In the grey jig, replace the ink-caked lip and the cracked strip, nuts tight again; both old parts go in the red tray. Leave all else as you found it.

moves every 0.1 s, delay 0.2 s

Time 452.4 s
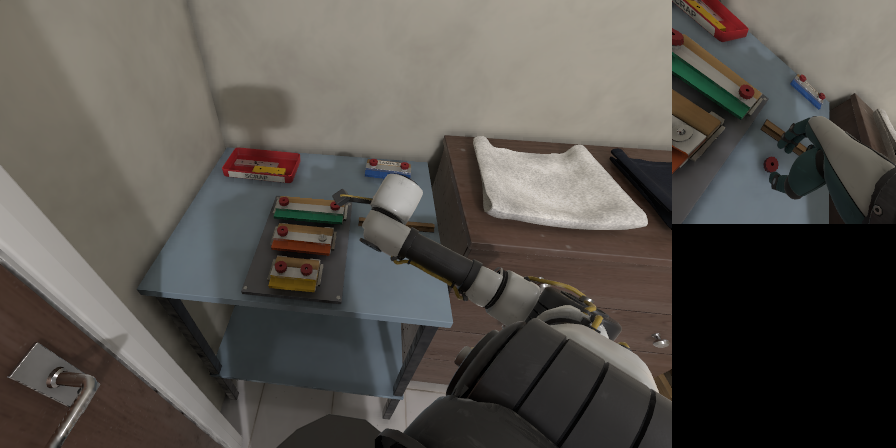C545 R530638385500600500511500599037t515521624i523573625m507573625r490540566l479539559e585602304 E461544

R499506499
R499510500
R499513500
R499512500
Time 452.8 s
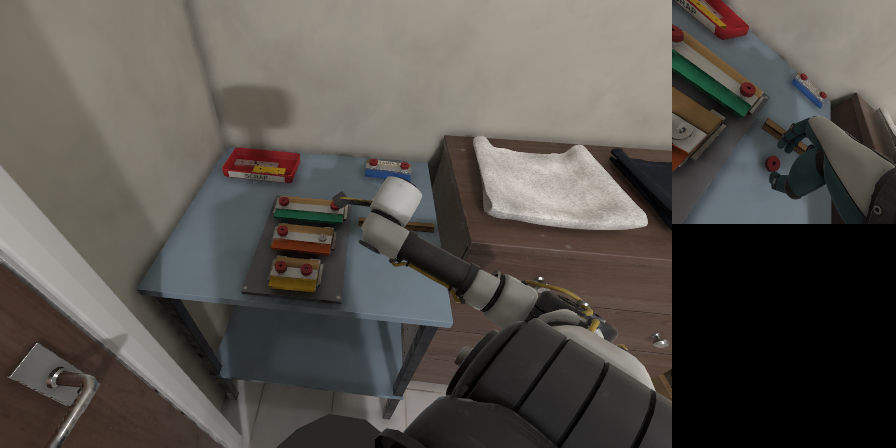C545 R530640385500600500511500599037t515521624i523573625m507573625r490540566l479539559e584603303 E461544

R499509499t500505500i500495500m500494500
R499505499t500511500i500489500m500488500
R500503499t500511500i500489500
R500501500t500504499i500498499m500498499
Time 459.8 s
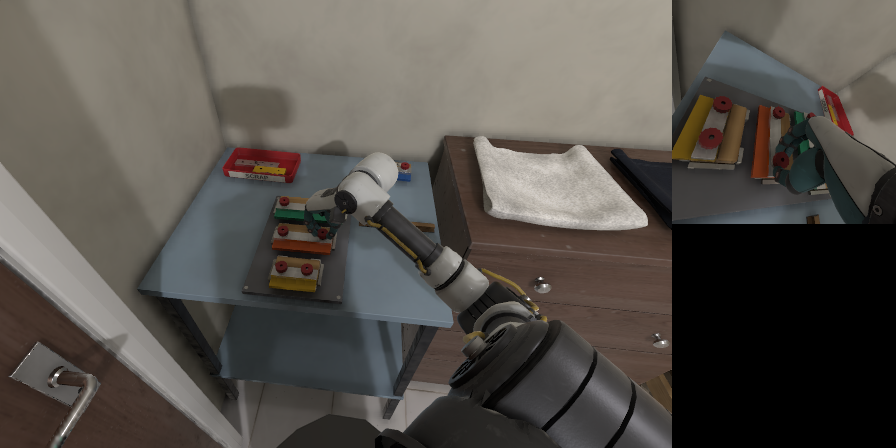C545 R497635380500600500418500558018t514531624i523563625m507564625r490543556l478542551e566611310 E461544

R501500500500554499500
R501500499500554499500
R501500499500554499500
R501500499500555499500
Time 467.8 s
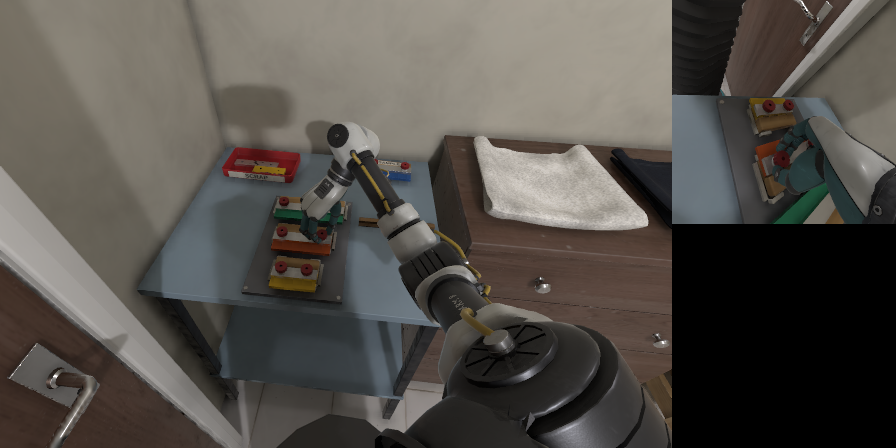C545 R497635380500600500419500441019t515531623i523565625m506565625r490540563l479540556e544603326 E461544

Rr500500497l500500498
hold
R500497498t502518494r500501498l500501498
hold
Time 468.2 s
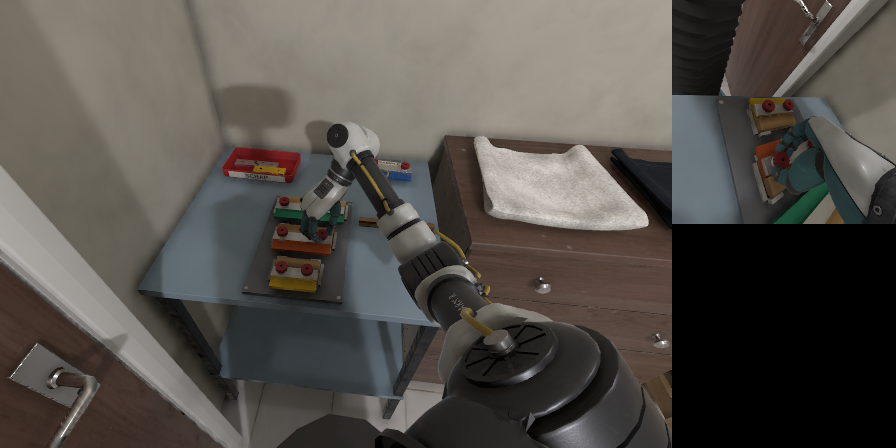C545 R497635380500600500419500442018t515530624i523564625m506564625r491540559l479540553e544603326 E461544

hold
R500498499501522500500r499501499l500501499
R500498499501544499500
R501497498500551500500
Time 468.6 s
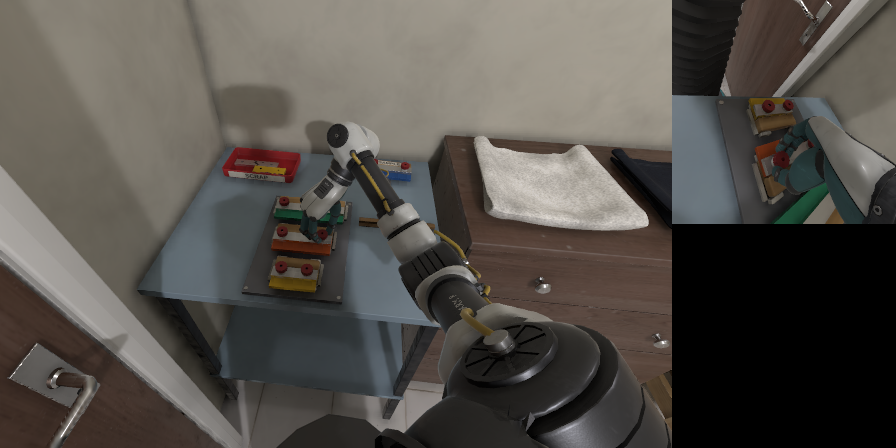C545 R497635380500600500417500445018t515530624i523564625m506563625r491541557l479541552e545603325 E461544

R500497498500552501500m500492497r500502499
R499498499501551501500
R499498499501550500500
R498498499501550500500
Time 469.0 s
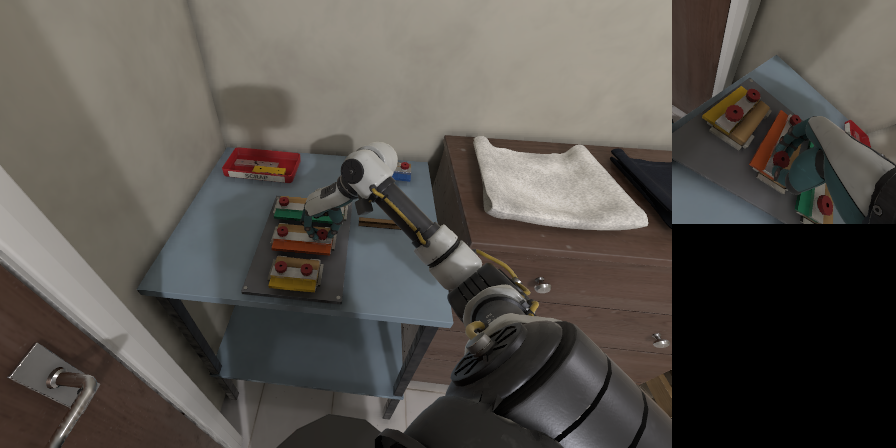C545 R497635380501600499401501516018t515531624i523564625m506564625r490542556l478542551e564606317 E461544

R498498499501550500500
R499498499500551500500
R500498499500552500500
R499498499500553499500
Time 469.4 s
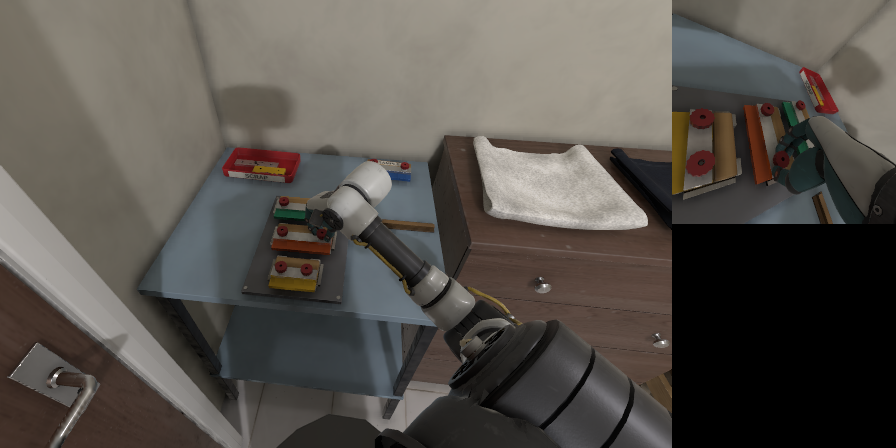C545 R497635380500600500438500578018t515531624i523564625m506564625r490543556l478542551e562615306 E461544

R499499499500553499500
R499499499500553499500
R500498498500554498500
R500498498499552498500
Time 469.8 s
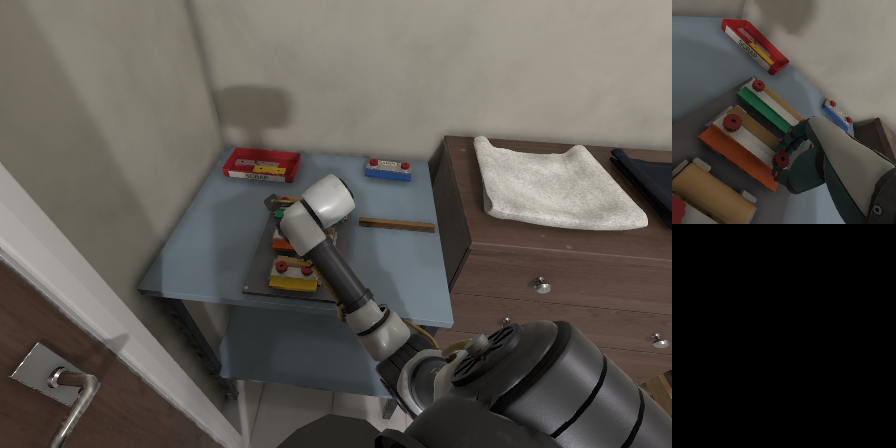C545 R497635380498600500512500599018t515531624i524564625m506564625r490543556l478542551e536626297 E461544

R499498499499551499500
R500497499500540499500t500509498i499496499m500496499
R500497498500522499500t500501500i500501500m500500501
R500497498500497500500t500498500i500502500m500502500
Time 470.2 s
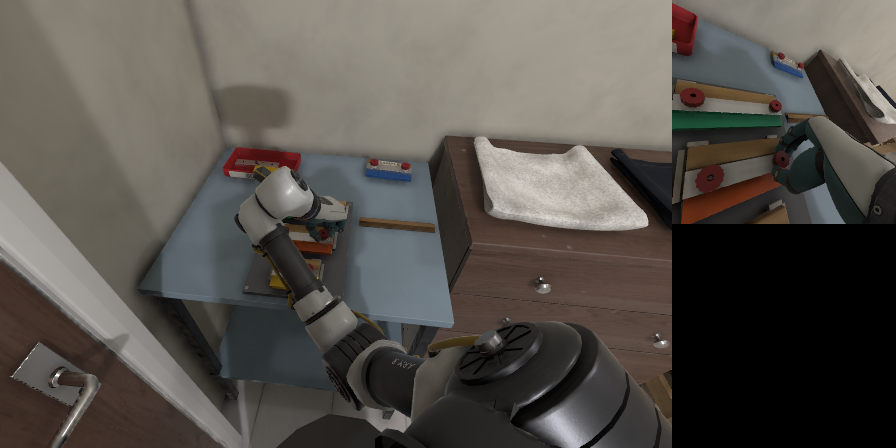C545 R498635380500600500576500565018t515531624i524564625m506564625r490543556l478542551e515622299 E461544

R500498499500469500500t500497500i500504500m500504500
R500498499500452500500t500494500i500506500m500507499r500499502l500499501
R500498498500447500500t500494500m500506500r500497503l501497503
R500498498500446501500r500498506l500499504
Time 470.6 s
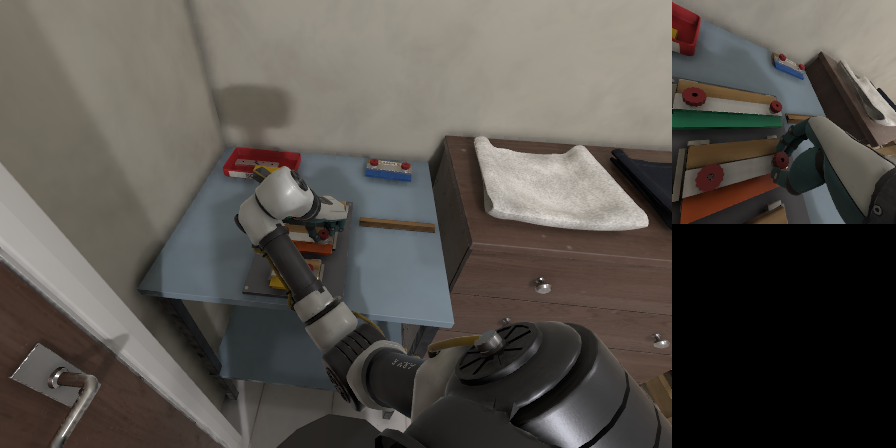C545 R498635380500600500563500578025t515527624i524567625m506567625r490543556l478542551e515622299 E461544

R500499499500446501500r500499504l500499503
R499498499500446500500l500501504
R499498499500448501500r500500502l501499504
R499498498500448501500l501499504
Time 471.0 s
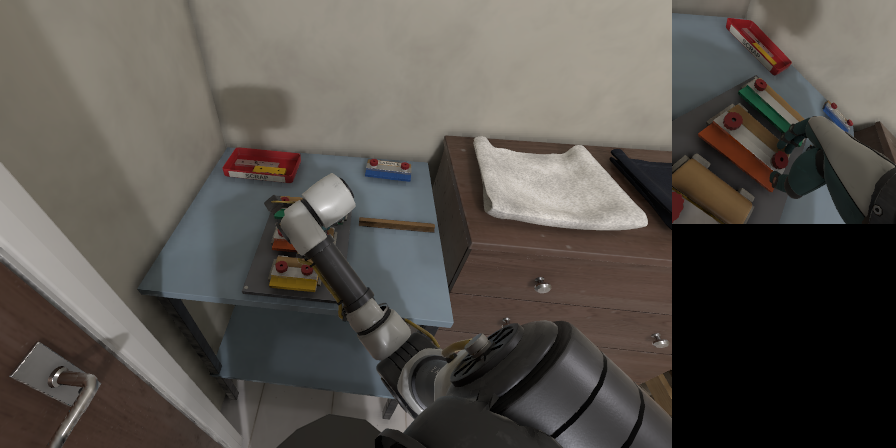C545 R498635380501600500488500599035t515522624i524571625m506572625r490540561l478540555e536626297 E461544

R499498498500449501500r500500502
R499498498499449501500r500500502
R499498499499450501500r500500502
R499498500499451501500r500500502
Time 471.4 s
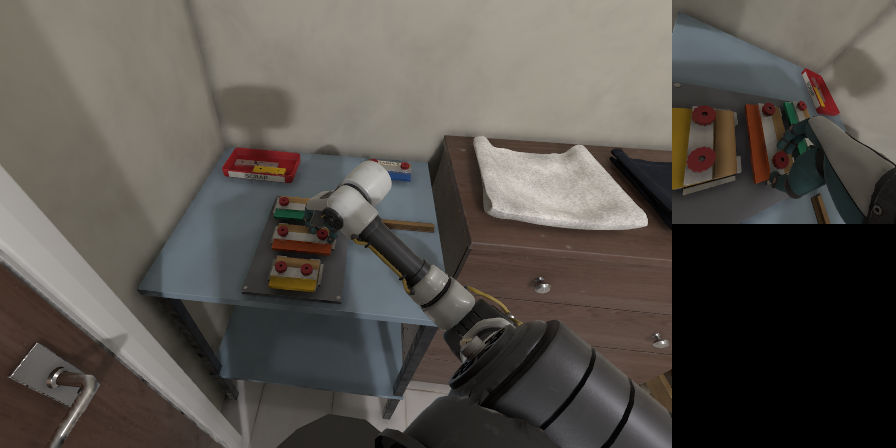C545 R497635380501600501423501563035t515522624i524571625m506572625r490540564l479539559e562615306 E461544

R499498500499450501500
R499498500499449501500t500506500i500494500m500494500
R499498499500449501500t500502500i500498500m500499500
R499497499500451501500t500508499i500496499m500496499r500500499l500500499
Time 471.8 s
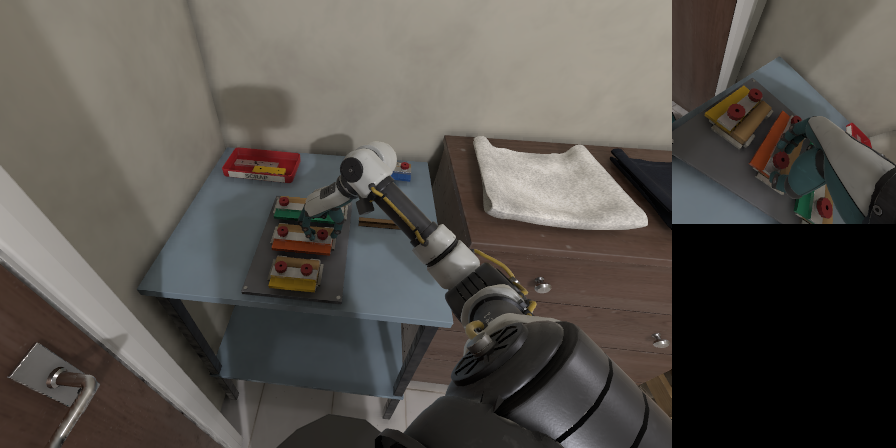C545 R497635380501600500400501494035t515522624i524571625m506572625r490540566l479539560e563606317 E461544

R499497498500468500500t500504500i500495500m500495500r499500500l500501500
Ri500496500m500496500l500500501
R501498498500498499500t500497500i500496500m500496500r500500501l500500501
Ri500496500m500495500
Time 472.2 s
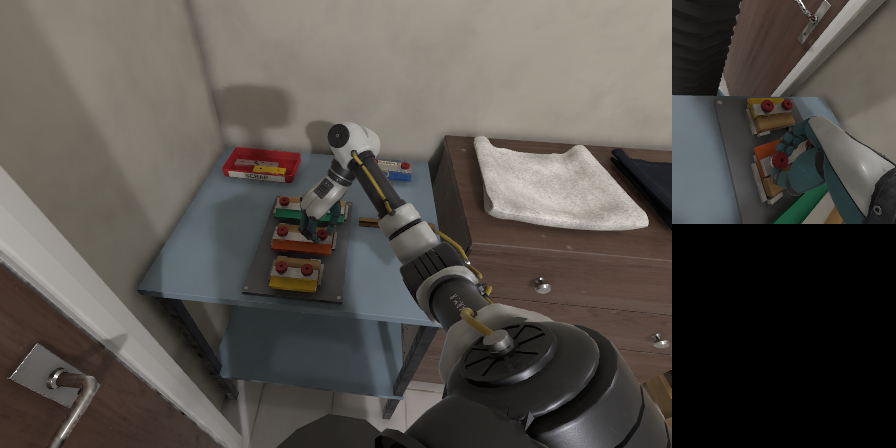C545 R497635380500600500419500441023t515527624i524565625m506566625r490540566l479539559e545603325 E461544

Rt501508498i499497499m500497499r500500499l500500499
Rt501517496i499495498m500495497r500500497l501500497
Rt502521494i499492497m500493496
R500499499r500500497l501500497
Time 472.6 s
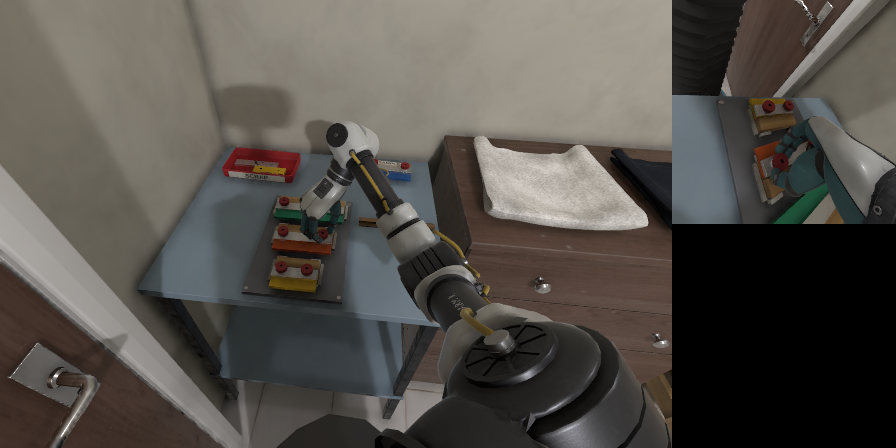C545 R497635380500600500419500441020t515527624i523562625m506563625r490540566l478539559e544603326 E461544

Ri498491497m499491497r500500497l501500497
Rt501517495r500500497
Rr500500497l500500498
hold
Rr500501497l500500498
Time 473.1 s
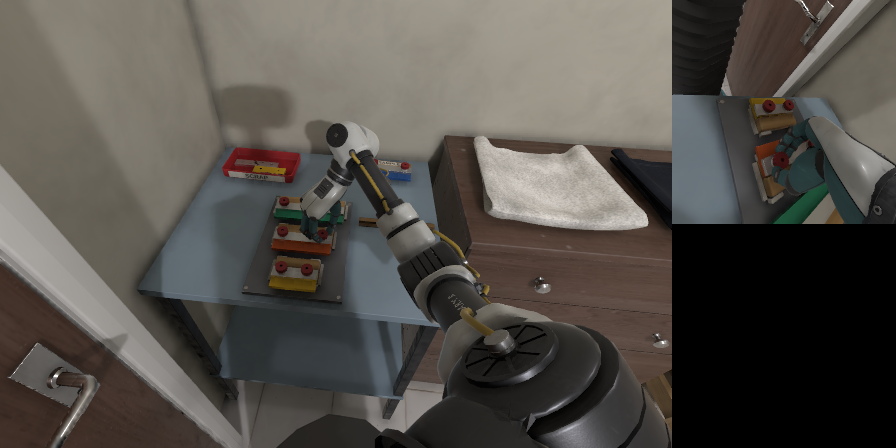C545 R497635380500600500419500441018t515530624i523562625m506563625r490540561l479539555e544603326 E461544

R500499499500512500500
R500499499500534500500
R501499499501548500500r500501499l500501499
R501499498501551500500
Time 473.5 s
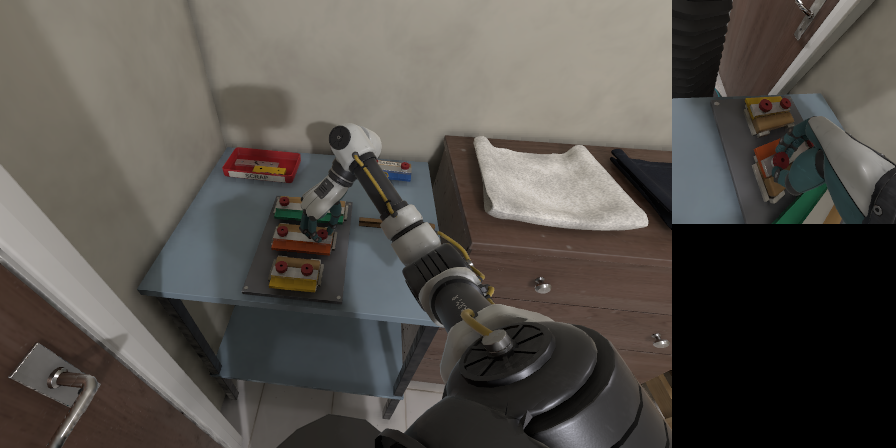C545 R497635380500600500412500453018t515530624i523562625m505563625r490541558l479539553e547603325 E461544

R500499498500552500500
R499499498500550501500r499501499l500501499
R499499499501550500500
R499499499501550500500
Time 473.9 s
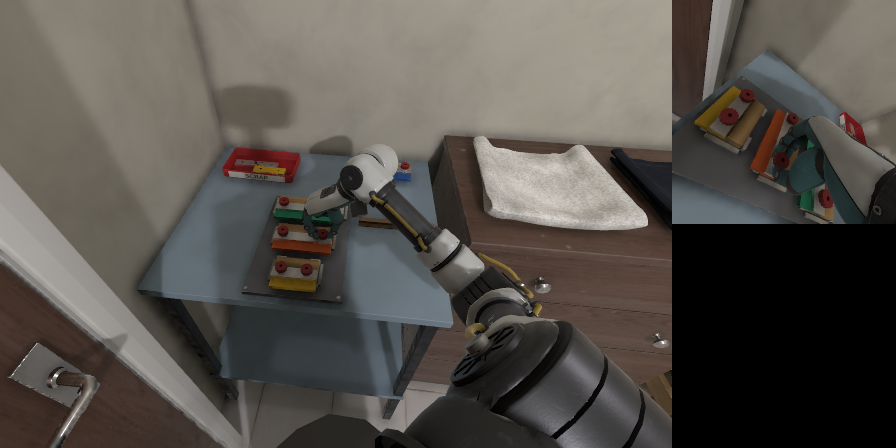C545 R497635380501600499403501525018t514530624i523562625m505563625r490541557l478540552e565606316 E461544

R500499499501551500500
R500499499500551500500
R500499499500553499500
R500499499500553499500
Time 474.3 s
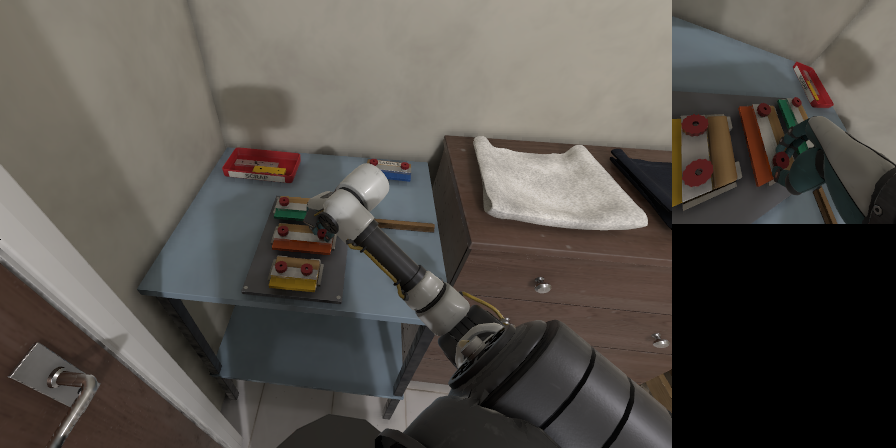C545 R497635380499600500446500584018t515530624i523563625m505563625r490542556l478541551e560617305 E461544

R500499498500554499500
R501499498500554499500
R501499498500554499500
R500499498500552499500
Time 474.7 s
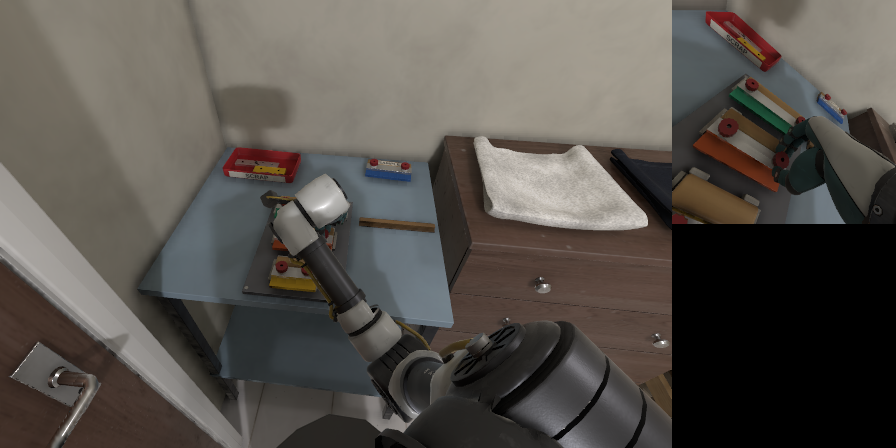C545 R497635380499600500521500598018t515530624i523563625m505563625r490542556l478541551e532626296 E461544

R500499498500547499500t500513496i499492498m500494497r500501499
R500499498500530499500t500504499i500497499m500498499r500501500
R501499498500510499500t500499500i500501500m500501500r500499500
R501499498499482500500t500497500i500503500m500503500r500499500
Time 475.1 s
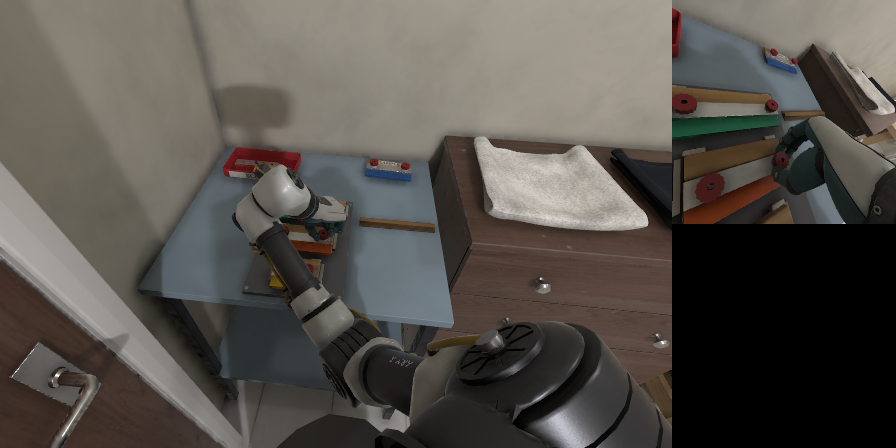C545 R498635380500600501580500560018t515530624i523563625m505563625r490543556l478541551e513621300 E461544

R500499498499459500500t500496500i499505500m500505500
R500498499500447500500t500493500i500508500m500508500r500499504l500500503
R500497499501446501500t500495500i500506500l500499503
R500497499501446501500m501503500r500499507l501498506
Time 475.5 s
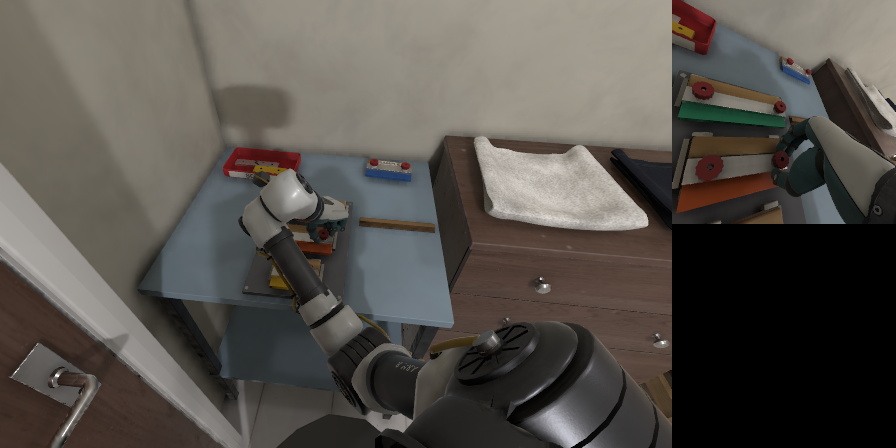C545 R498636380500600499556501583027t515526624i523567625m505567625r490542556l478541551e517623298 E461544

R499498499501446500500
R499498499500447500500r500500504l500500503
R499497499500448501500r500500502l500500502
R498497499500449501500r500500502
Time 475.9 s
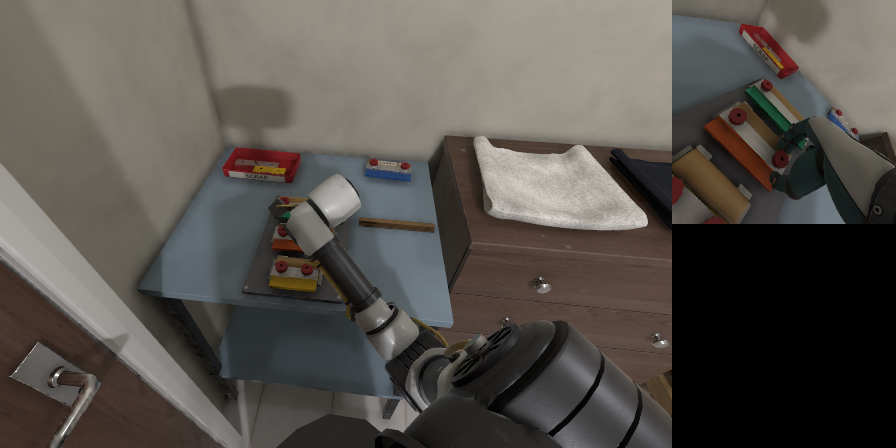C545 R498636380501600500479500598035t515522624i523572625m506572625r490540564l479539557e539625297 E461544

R498498498499448501500
R499497498499449501500l501500501
R499497500499451502500
R499497500500451502500
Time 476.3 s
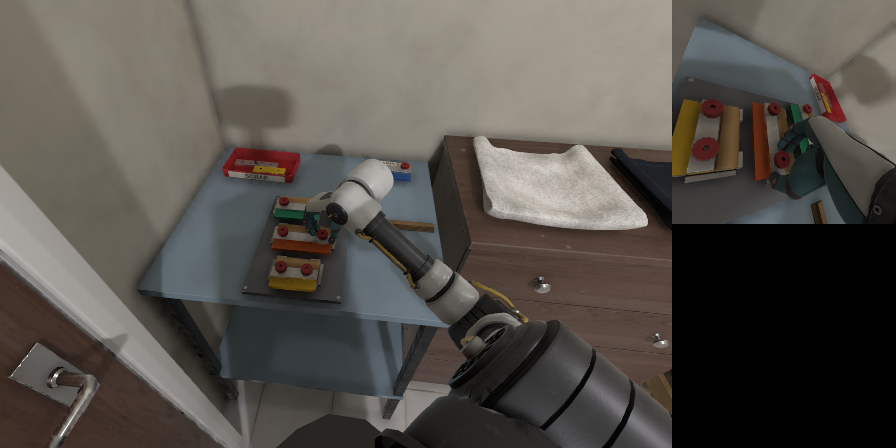C545 R497636380502600500417502556036t515521624i523572625m506572625r490540566l478539559e564614308 E461544

R499497500500450501500
R499497500500448500500t500511501i500489501m500489501
R499497499499447501500
R499497498499458501500t500505500i500495500m500496500
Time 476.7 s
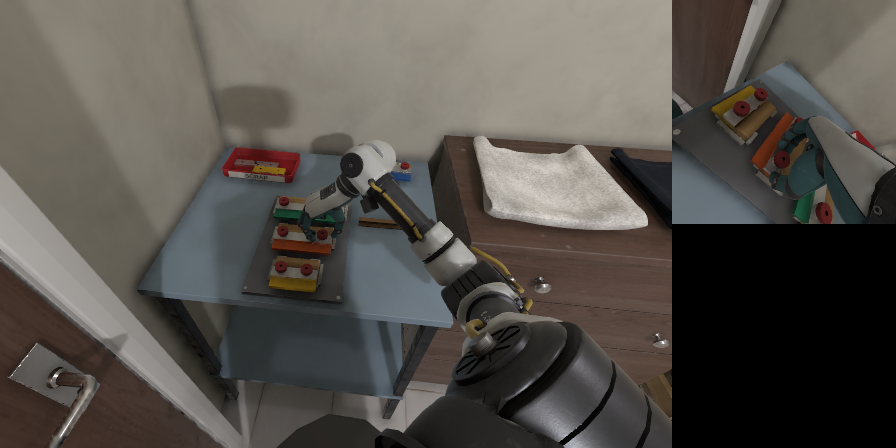C545 R497636380501600500401501485035t515522624i523572625m506571625r490540566l479539560e561606318 E461544

R499497498500479500500t500505498i500498498m500498498r500500499l500500499
Rt500514496i499496498m500495497r500500497l500500497
Rt500519493i499492497m499492496
R500498499500500500500t500518494r500500497l501500497
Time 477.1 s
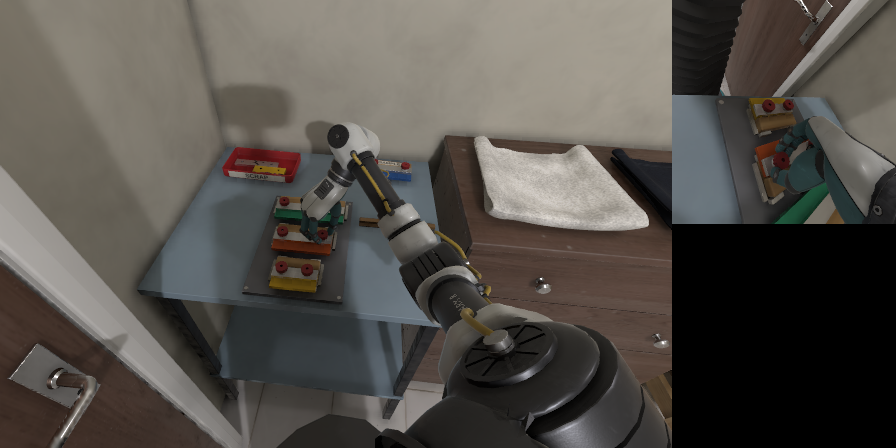C545 R497636379500600500419500441020t516529624i524564625m506564625r490540565l479539559e545603325 E461544

Rt500518494i499491497m500490496r500500497
Rl501501498
R500498499500512500500r500500497l500500498
R500498499500533499500l500500498
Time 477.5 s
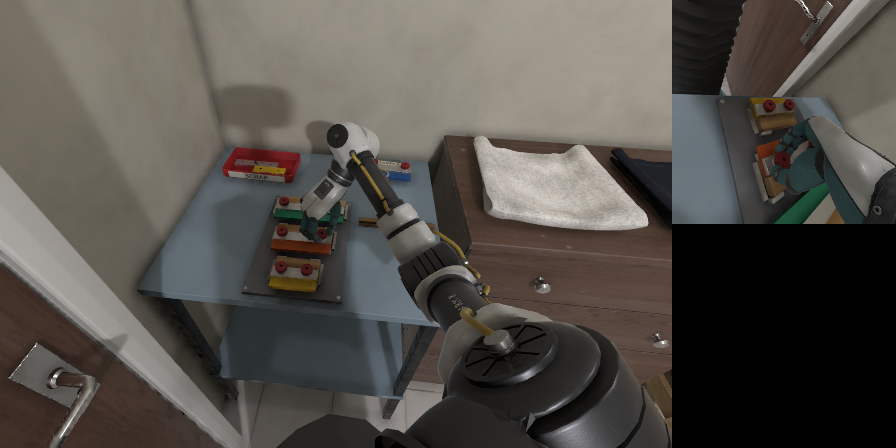C545 R497636380500600500419500441018t516531624i524563625m506564625r490540561l479539556e544603326 E461544

R500498499501548499500m499490497r500501497l500500498
R500498498501552500500
R500498499501550501500t500513496i499495499m499492497r500501498l500501498
R500498499500550501500t501515496i499494499m500490497r500501498
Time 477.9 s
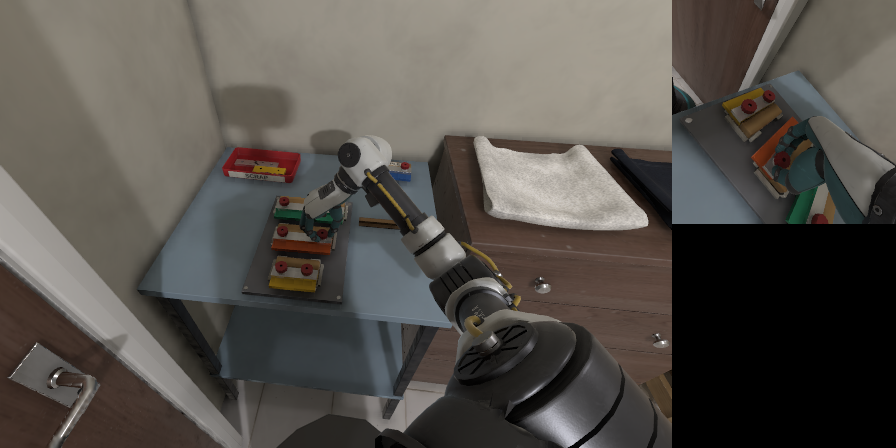C545 R497636380501600500401501488018t515531624i524562624m506565625r490541558l479540553e557605321 E461544

R499498499500550500500t501516495i499493498m500490496l500501499
R499498499500550500500r500501499l500501499
R499498500501551500500t502518494i498492497m499488495r499502499
R500498500500551499500
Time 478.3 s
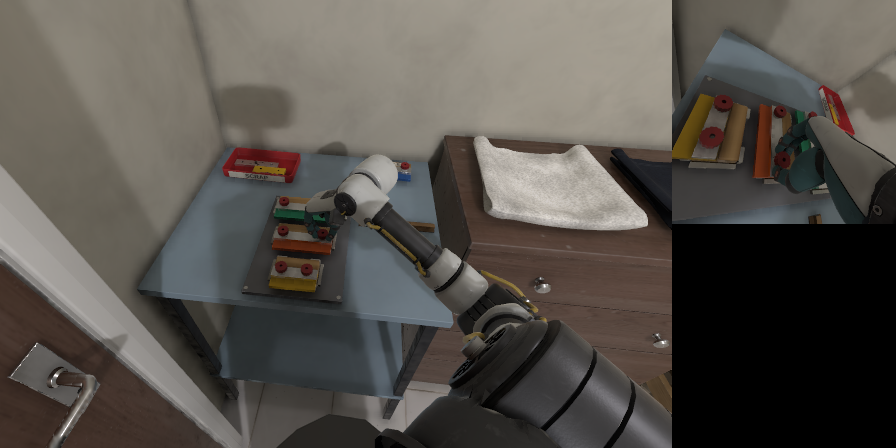C545 R497636380500600500419500559018t515531624i524562625m507565626r490542556l478541551e567610310 E461544

R500498500500552499500t502516495i498494498m499490496
R501499500500553499500t501514496m500491497
R501498499500554499500t500512496i499495498m500492497
R502498499500554498500
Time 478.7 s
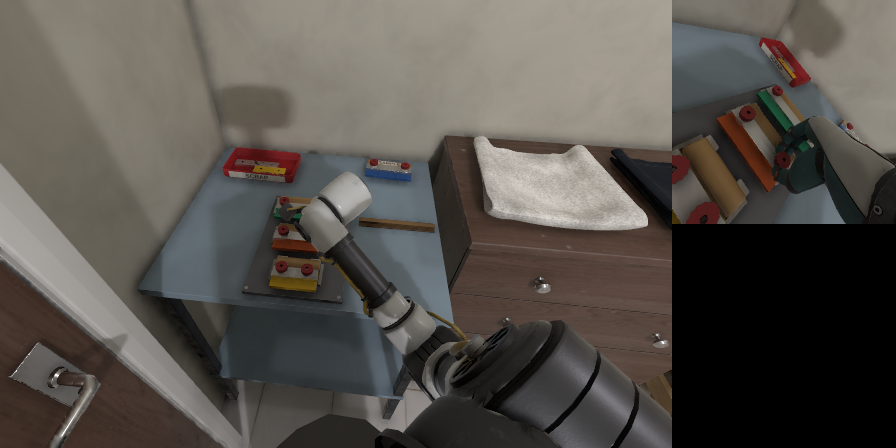C545 R497636380499600500482500598018t516531624i524562625m506565625r490543556l478542551e547624299 E461544

R502498499500553498500
R502498498500551498500i499495499
R501497498500547499500t500510497i499496499m500494498
R501497498500530499500t500503500i500499500m500498500
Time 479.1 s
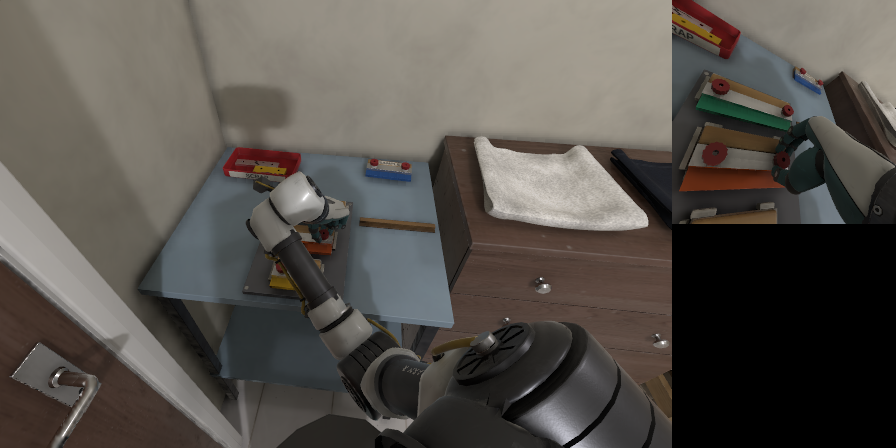C545 R497636380499600500558501582018t516530624i524562624m506564625r490543556l478542551e521624297 E461544

R502498498500510499500t500499500i500501500m500501500
R501498498500482500500t500497500i500504500m500503500
R501498499500459500500t500496500i500505500m500506500
R501498499500447500500t499494500i500508500m500507500r500498504l500499504
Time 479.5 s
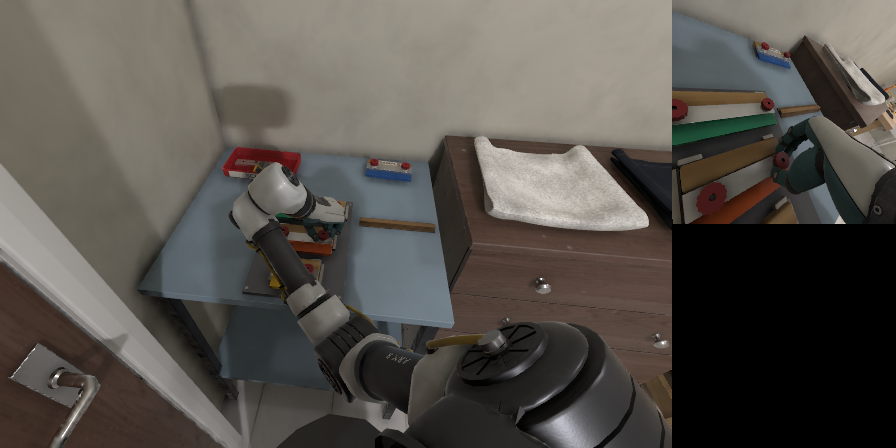C545 R498636380500600499581500559022t516528624i524564625m506565625r490543556l478542551e512620301 E461544

R500498499501445501500i500505500m500504500l500499503
R500498500501445501500r500498507l501498505
R499498499501445500500r500500504l500500503
R499497499500447501500r500500504l500500503
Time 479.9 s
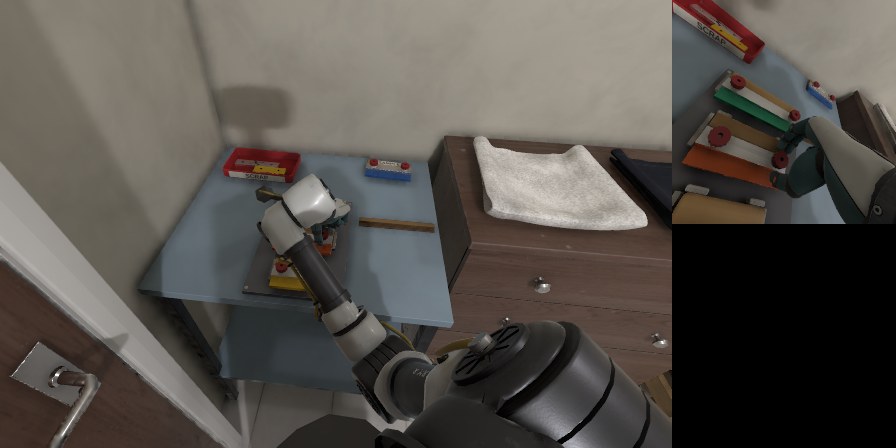C545 R498636380500600499519500598034t515522624i524571625m506572625r490541559l478540554e526626296 E461544

R499497498500447501500
R499497498500448501500i500501501r500500502l501500502
R498498498500448501500r500500502
R498498498499450501500
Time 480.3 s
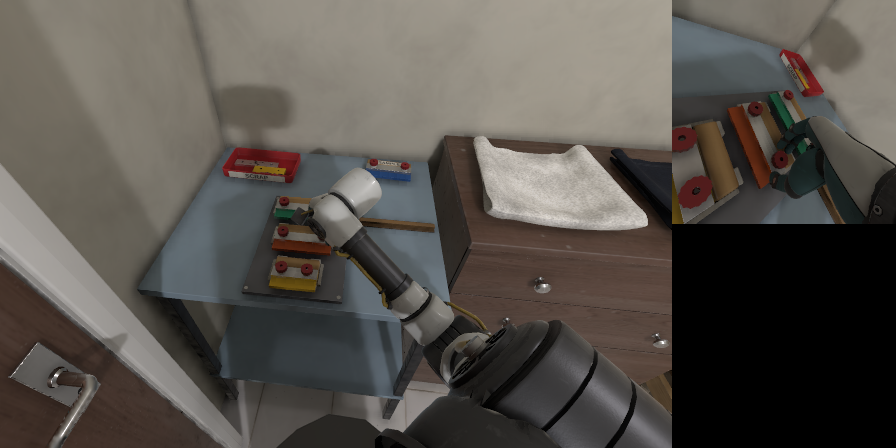C545 R498636380501600500444501583035t515522624i524571625m506572625r490541564l478540557e554621302 E461544

R499497499499450501500r500499501l500499501
R499497500500450502500
R499497500500449502500
R499497499500448501500t500512500i500488500m500489500
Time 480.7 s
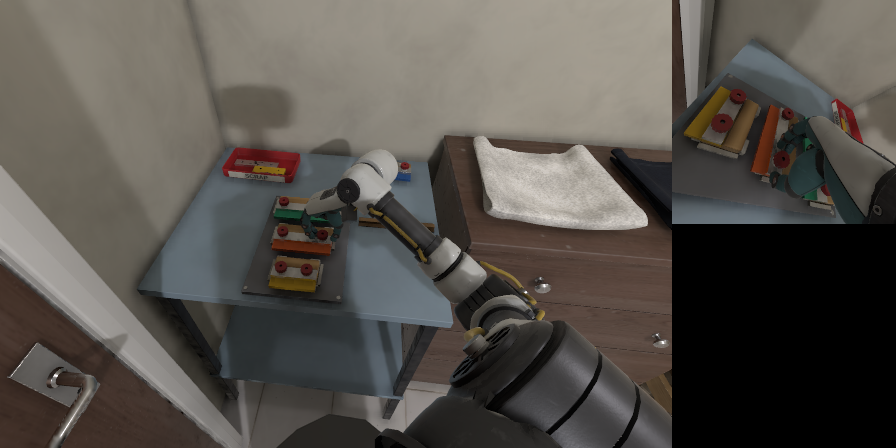C545 R497636380502600500403502523035t515522624i524572626m506572625r490540566l478539559e566608313 E461544

R499497499500447500500t500505499i500496499m500497499l501500500
R498497498500459500500t500503500i500495499m500496500
R499497498499479500500t500501500i500498500
R500498498500494500500t500507498i499494499m500495499r500500499
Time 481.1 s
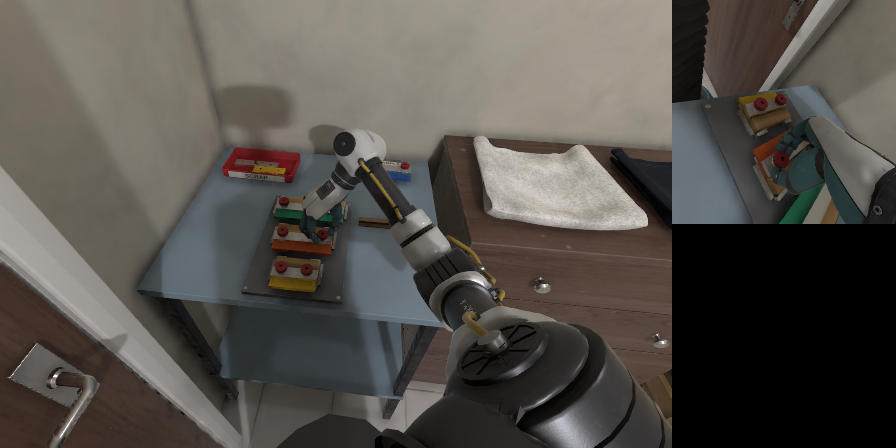C545 R497636380500600500413500450023t515528624i524566625m506566625r490540566l478539559e551604323 E461544

R501498498t501515496i499492498m500493497r500500497l500500498
Rt502520494i498490497m500491496l501500497
R500498499500513499500r500500497
R500499499500534499500i498490497r500500497l501501497
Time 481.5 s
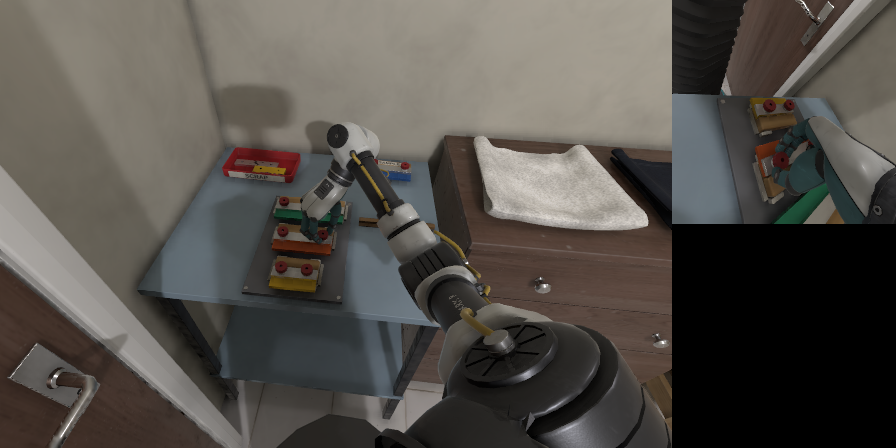C545 R497636380500600500419500441019t515529624i524563625m506563625r490540564l479539558e544603326 E461544

R501498499500548500500m499492497r500500497
R501498498501552501500r500500497l500500498
R500499498501552500500r500501497l500500498
R499498499500550500500
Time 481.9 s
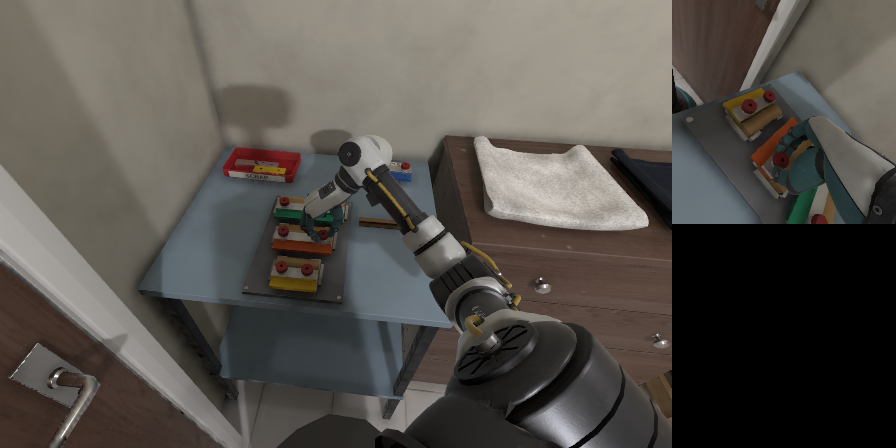C545 R498636380501600499401501488018t515530624i524563625m506563624r490540561l479540555e557605321 E461544

R499498499500549500500r500501498l500501498
R499499499501550500500
R499499499501552500500r500501498
R499498499501551500500
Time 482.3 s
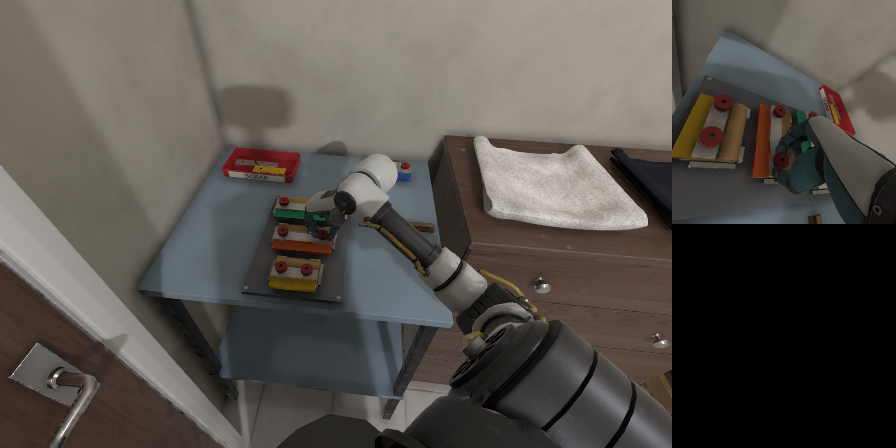C545 R497636380500600499419501558018t515530624i523563625m506563625r490541558l478540552e567610310 E461544

R500498499501552499500r500501499l500501499
R500499499500553499500
R500499499500554499500
R500499499500554498500r499501499
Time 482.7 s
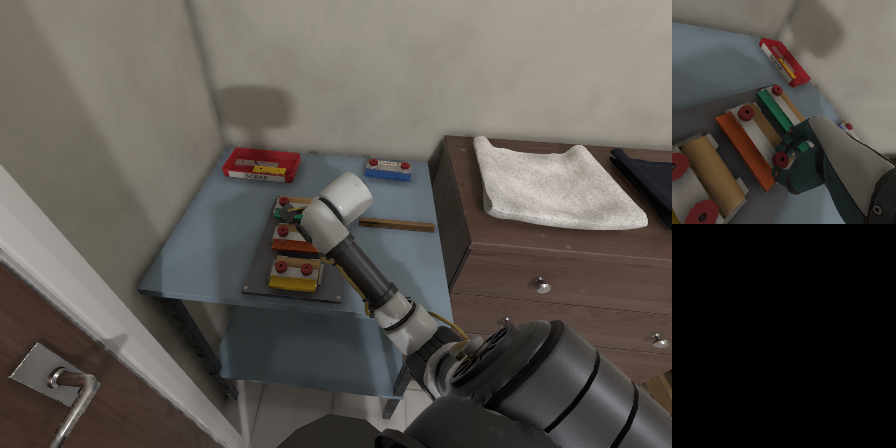C545 R497636380499600500482500598018t515530624i523563625m506563624r490542557l478541551e547624299 E461544

R500498499499554498500
R499498499499552499500
R500498499500546499500t501514496i499492498m500495498
R500498499501530499500t500505499i500497499m500498499
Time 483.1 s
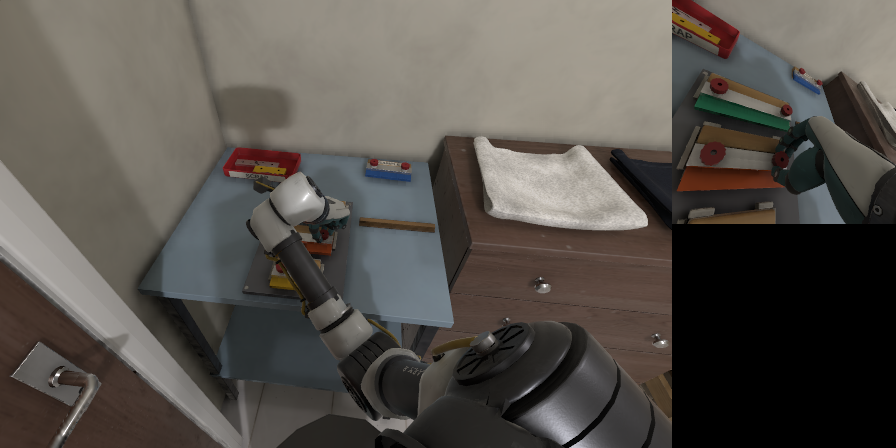C545 R498636380500600500558501582018t516530624i523563625m506563624r490543556l478542551e521624297 E461544

R500498499500511500500t500499500i500501500m500501500
R500498498500481500500t501497500i500504500m500503500
R500499498500457500500t501496500i500505500m500505500
R501499498500446500500t500494500i500508500m500507500r500498504l501498504
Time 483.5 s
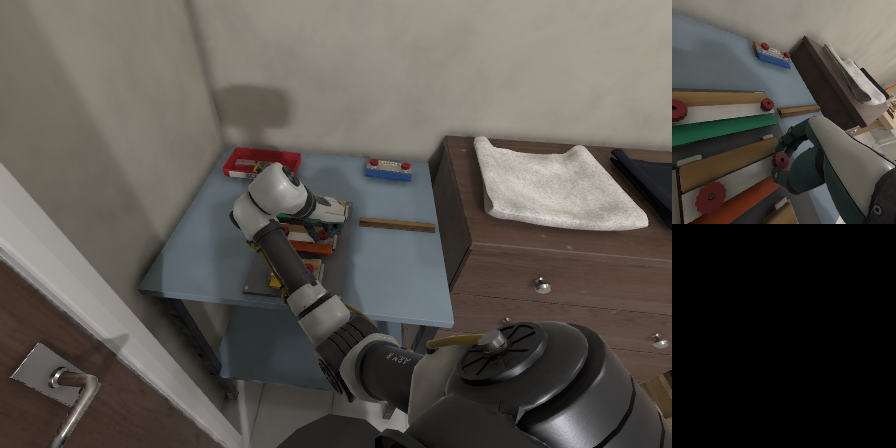C545 R498636380500600500580500559021t515528624i524564625m506564625r489543556l478542551e512620301 E461544

R500498499500443500500i500505500r500499504l500499503
R499498499500444500500m500503501r500499507l501498506
R499498499500446501500l500500503
R499498499500446501500r500499505l500500503
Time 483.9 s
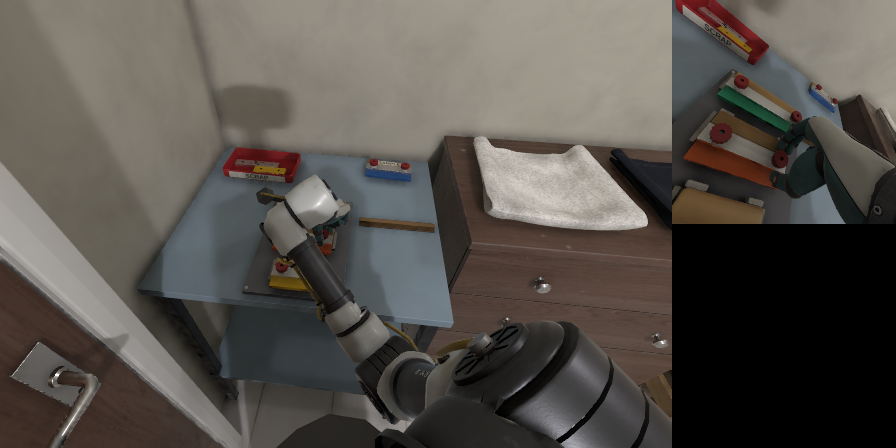C545 R498636380501600500515500599034t515522624i524572625m506571625r490541560l478540554e527626296 E461544

R499497498500447501500l500500502
R499497498500449501500
R499498498499449501500
R499498499499449501500l501500501
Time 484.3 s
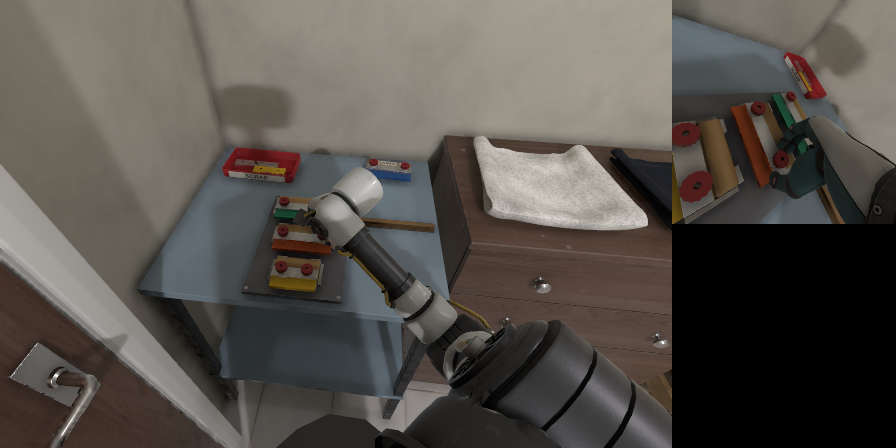C545 R497636380501600500441501580035t515522624i524572625m506572626r490540565l478540558e555620302 E461544

R499498500499450501500
R499497500499451501500t500508500i500492500m500491500
R499497500499450501500t500503500i500499500m500498500
R499497499500453501500t500503500i500496500m500496500
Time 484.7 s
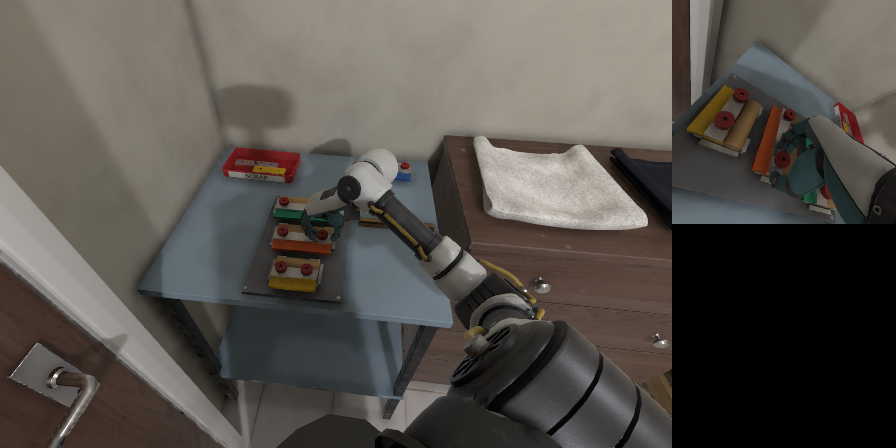C545 R497636380502600500402501518034t515522624i524571625m506571626r490540566l479540559e566608314 E461544

R499497498500469501500t500504500i500495500m500494500
Rt500504500m500494500
R500498498500498500500t500504500i500494500m500495500
Rt500506498i499498499m500497498
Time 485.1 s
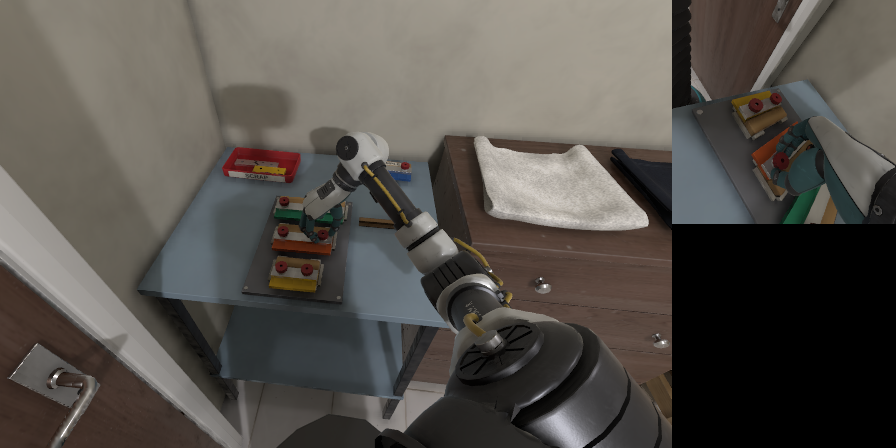C545 R497636380500600500406500465022t515527624i524564626m506564626r490540566l479540559e554605322 E461544

Rt501514496i499495498m500493496r500500497l500500498
R500499499500504500500t502520494i498492497m500490495
R500499499500522500500r500500497l501500497
R500498499500540500500t500513496i499494498m500492497r500500497
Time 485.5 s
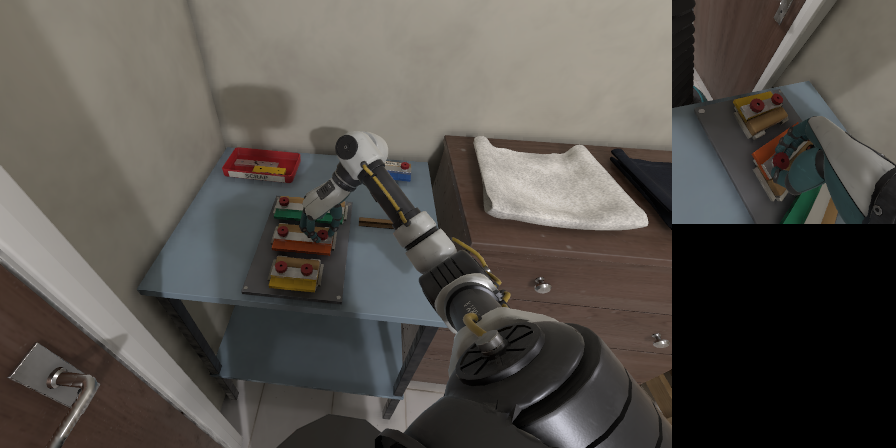C545 R497636380500600500406500465019t516529624i524562625m506563625r490540564l478540558e553605322 E461544

R501498499500548500500t501515496i499493498m500491497l501501498
R500499499501550500500t502517495i499492498m500490496r500500497l500500498
R500499499501551500500t503519494i499491497m499488495l500500498
R500499499501551500500r500501497l500500498
